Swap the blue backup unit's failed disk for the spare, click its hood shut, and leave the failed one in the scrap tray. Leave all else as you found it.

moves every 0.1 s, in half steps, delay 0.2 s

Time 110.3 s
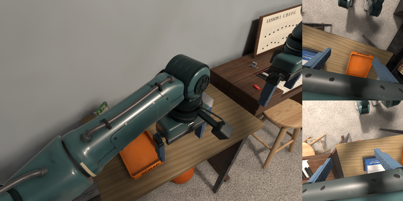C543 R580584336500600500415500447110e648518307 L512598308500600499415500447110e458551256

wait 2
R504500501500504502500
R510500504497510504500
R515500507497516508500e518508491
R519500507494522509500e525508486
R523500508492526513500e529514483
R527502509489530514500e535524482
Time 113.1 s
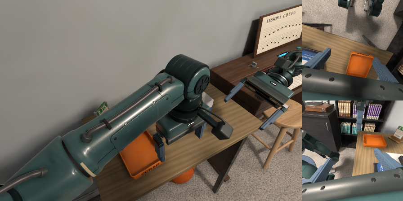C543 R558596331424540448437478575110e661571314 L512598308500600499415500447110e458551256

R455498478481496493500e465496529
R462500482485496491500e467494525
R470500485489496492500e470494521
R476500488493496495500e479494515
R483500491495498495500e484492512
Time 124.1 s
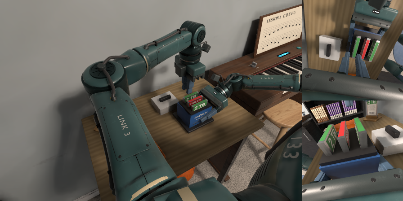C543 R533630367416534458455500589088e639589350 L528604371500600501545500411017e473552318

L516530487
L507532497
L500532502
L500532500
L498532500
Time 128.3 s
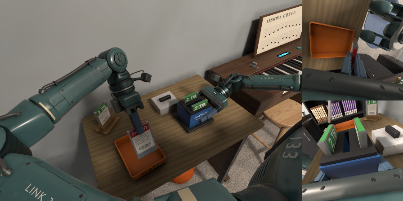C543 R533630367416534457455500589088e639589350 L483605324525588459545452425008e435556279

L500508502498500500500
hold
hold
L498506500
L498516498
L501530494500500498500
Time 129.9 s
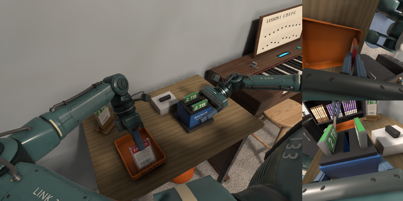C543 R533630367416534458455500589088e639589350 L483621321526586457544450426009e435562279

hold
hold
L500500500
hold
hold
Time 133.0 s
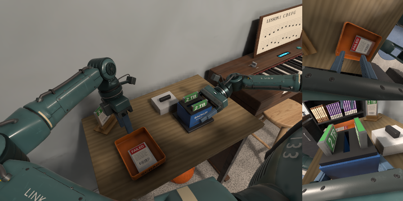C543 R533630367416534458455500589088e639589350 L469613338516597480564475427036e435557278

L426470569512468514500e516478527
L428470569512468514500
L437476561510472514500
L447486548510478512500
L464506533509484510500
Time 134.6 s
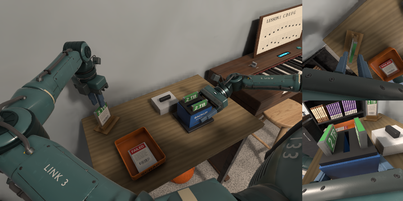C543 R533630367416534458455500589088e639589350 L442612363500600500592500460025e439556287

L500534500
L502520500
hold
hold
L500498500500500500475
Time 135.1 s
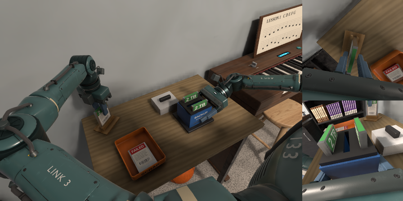C543 R533630367416534458455500589088e639589350 L442620363500600500591500459025e439558288

hold
hold
hold
hold
hold
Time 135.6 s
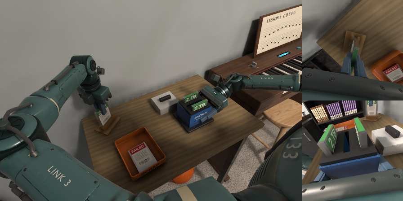C543 R533630367416534458455500589088e639589350 L442620363500600500591500459009e440558288

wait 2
L500480500
L500460500
L504442501500504500500
L512438500500508500500
L534440502500512500500
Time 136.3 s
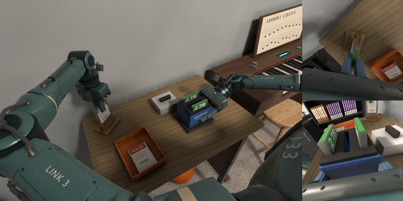C543 R533630367416534458455500589088e639589350 L442615363500600500591500459009e439556288

L556446503500516500500
L579458503500518500500
L593468503500518500500e515480519
L599474502498518500500e520478524
L603474503500520500500e524478528
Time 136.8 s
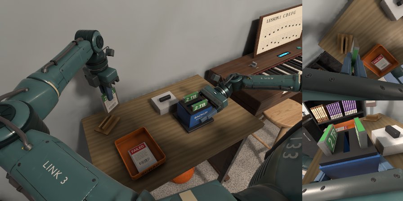C543 R533630367416534458455500589088e639589350 L456601364500600500585500447009e441551289

L603474503500520500500
L603472503500520500500
L603472503500520500500
L603474503500520498500
L601474503498520498500e544480538
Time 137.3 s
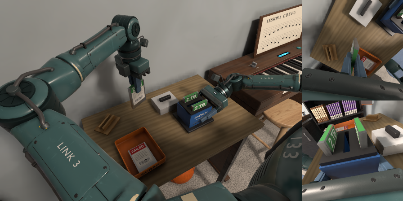C543 R533630367416534458455500589088e639589350 L483594365499600500574500433009e447546297

L601472505500520500500e550478539
L603472505500520500500e556478540
L603474503500520500500e561480538
L601474503500518500500e563482537
L597474504500518500500e563486533
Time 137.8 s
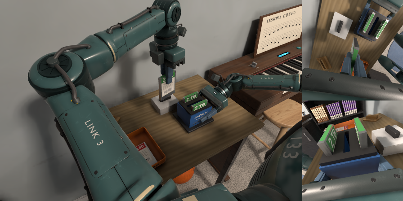C543 R533630367416534458455500589088e639589350 L510587366500600500561500420009e460541307

L585480504500516498500e558488528
L569490501500514498500e547492520
L544508501500510500500
L524526500500508500500
L510534502
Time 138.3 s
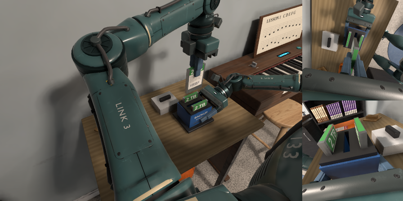C543 R533630367416534458455500589088e639589350 L532583366500600500548500412009e476537315

L502528500
L500514500
hold
L500500500
hold
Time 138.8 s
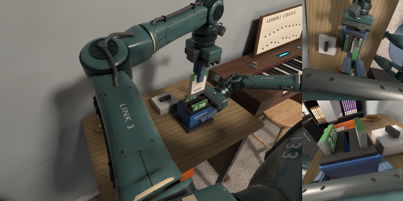C543 R533630367416534458455500589088e639589350 L534589366500600500546500411009e477540317

L498502500
L496508499505500497500
L494516499507500493500
L496522497
L498526498
L500526500
L500524500
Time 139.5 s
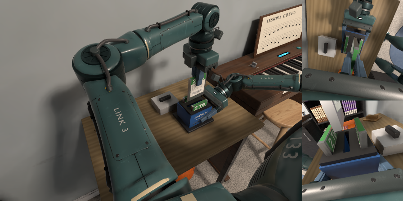C543 R533630367416534458455500589088e639589350 L533593366503600503546501411009e474542316

L500520500
L500518500
L500518500
L500518500
L500516500
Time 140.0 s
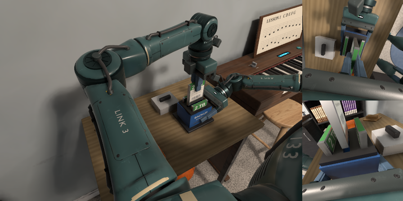C543 R533630367416534458455500589088e639589350 L533599366503600503546501411009e473545317

L500516500
L500518500
hold
hold
L502532502
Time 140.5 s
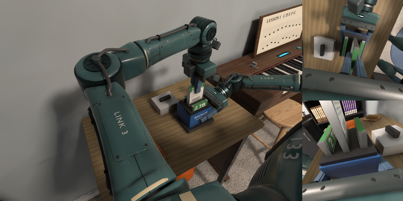C543 R533630367416534458455500589088e639589350 L533600366503600503546501411009e473547317

L502550502
L502566502e499524504
L502562502e501520504
L502558500e501520504
L500560502e501520504
L500560502500500498500e498520502
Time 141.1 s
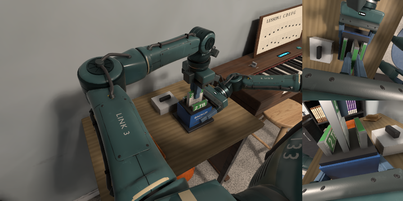C543 R533630367416534458455500589088e639589350 L533608366503600503546501411009e473550317

L500556502e498518502
L500550500e498518502
L498544500e496510499
L498540500
hold
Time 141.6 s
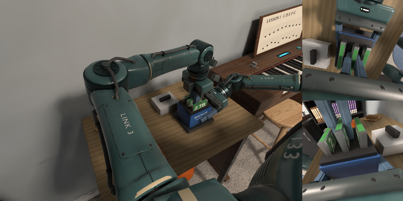C543 R533630367416534458455500589088e639589350 L533617366502600502546501411009e474552318

L498532500
L498522500
L498512500
L498506500
L498504500
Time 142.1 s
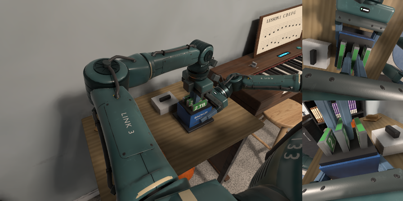C543 R533630367416534458455500589088e639589350 L533617366502600502546501411009e474551318

L498504500502500498510
L498504500502500498508
hold
hold
hold
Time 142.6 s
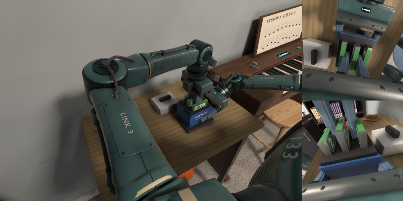C543 R533630367416534458455500589088e639589350 L533617366503600503546501411017e473551318

hold
L502498498498500502500
L504490499495500503500
L504484501495500505500
L502484500
L502490500
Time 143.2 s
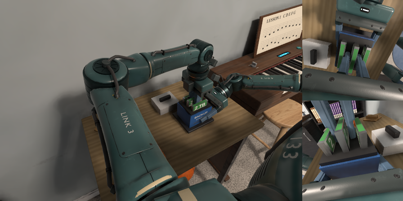C543 R533630367416534458455500589088e639589350 L534615366502600501546500411017e475550319

hold
hold
L500500500500500502483
hold
hold
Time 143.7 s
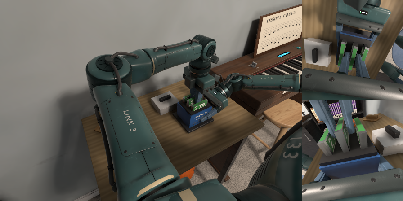C543 R533630367416534458455500589088e639589350 L534614366500600500546500411017e476549319

hold
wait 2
L500514500
L500526500
L498536500
L498540500
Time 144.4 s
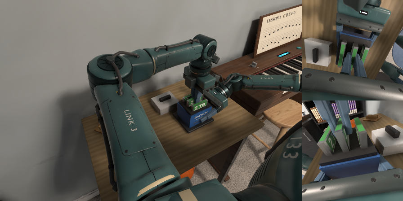C543 R533630367416534458455500589088e639589350 L534614366500600500546500411008e476549319

L498540500
L498548500
hold
hold
L496538497
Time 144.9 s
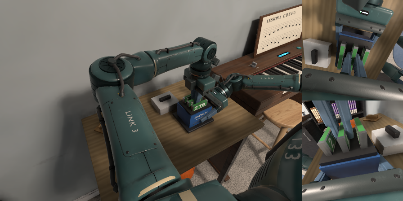C543 R533630367416534458455500589088e638589350 L534616367500600501546501411009e476551319

L496528497
L496520497
L496512497
L496510497
L496510497498500500510
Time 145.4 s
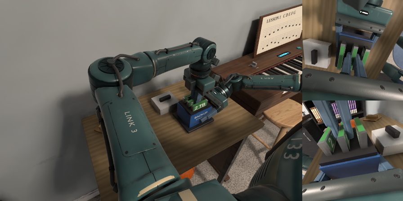C543 R533630367416534458455500589088e639589350 L534616367500600501546501411008e476551319

L496510497498500500509
hold
hold
hold
hold
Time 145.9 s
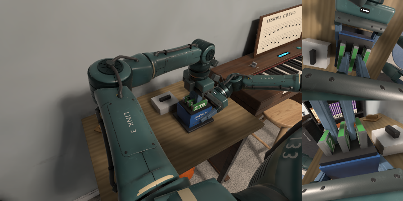C543 R533630367416534458455500589088e639589350 L534617366500600500546500411017e476551319

L502480500
L500460502e503474496
L495450505
L486456512
L470472523
L456490533500500500523
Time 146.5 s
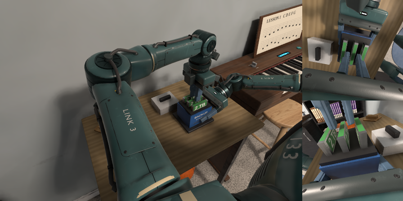C543 R533630367416534458455500589088e639589350 L533608367500600500546500411017e476547318

L442504545
L430510555
L426510557
L430514553
L440526547e507516507
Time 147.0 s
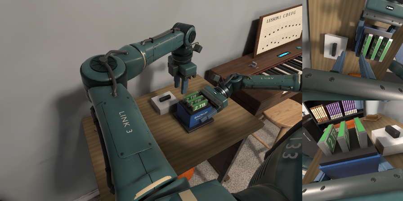C543 R533630367416534458455500589088e639589350 L517608379501600500546499411040e473550318

L453540537
L470544523
L486540510
L497524504
hold
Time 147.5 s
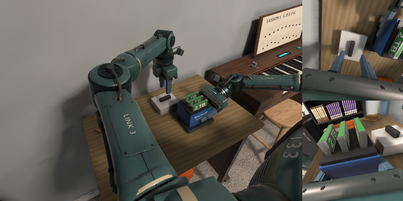C543 R533630367416534458455500589088e639589350 L506617387501600500546499411040e475555319

hold
L500500500
L500502500500500502488
L500518502
L500534502
L500540502
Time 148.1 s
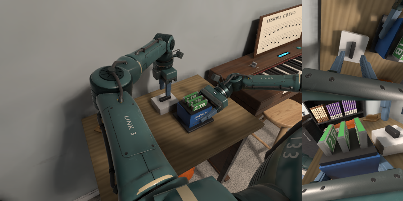C543 R533630367416534458455500589088e639589350 L506619388500600500546500411033e475556320

L500536500
L500532500
L498530500
L500518500
hold
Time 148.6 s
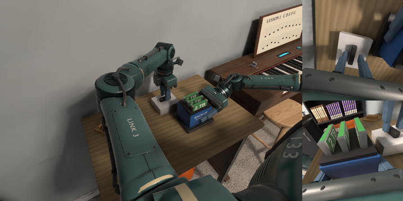C543 R533630367416534458455500589088e639589350 L506628388500600500546500411028e476562320

hold
L500500500500500500471
hold
hold
hold
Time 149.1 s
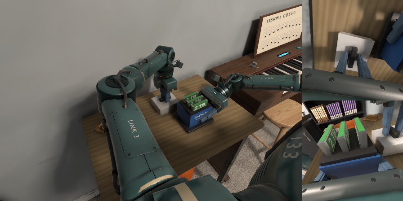C543 R533630367416534458455500589088e639589350 L506629388500600500546500411016e476562320

hold
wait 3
L500478500
L500452498e496468497
L507424495
L514408490
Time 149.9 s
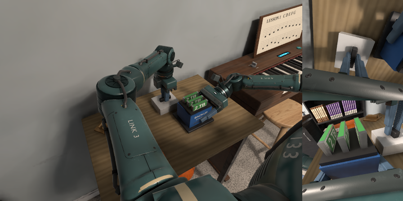C543 R533630367416534458455500589088e639589350 L506628388500600500546500411013e476561320

L526404480
L537406470
L551418460e500450490
L563430452e504452490
L570446445e507460493
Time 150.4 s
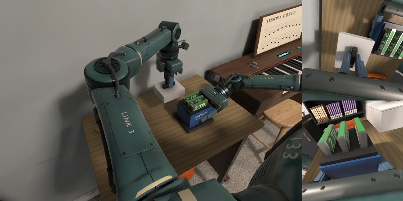C543 R533630367416534458455500589088e639589350 L511605384500600500546500411013e474549318

L572462445e511470496
L565484450
L556506457
L537526472500500500500
L518536487
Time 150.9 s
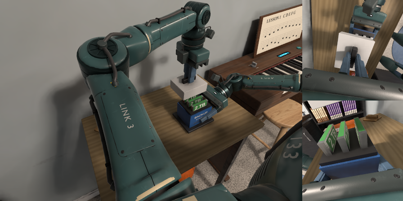C543 R533630367416534458455500589088e639589350 L530593369499600500546500411013e477540317

L505528495
hold
hold
hold
hold
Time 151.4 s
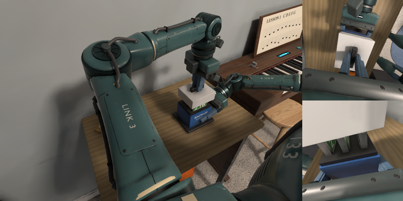C543 R533630367416534458455500589088e639589350 L534599366499600500546500411013e477542317

L498512502499500496500
L495522503497500493500
L493526503497500491500
L494524501497500493500
L496522501499500496500
L500518502
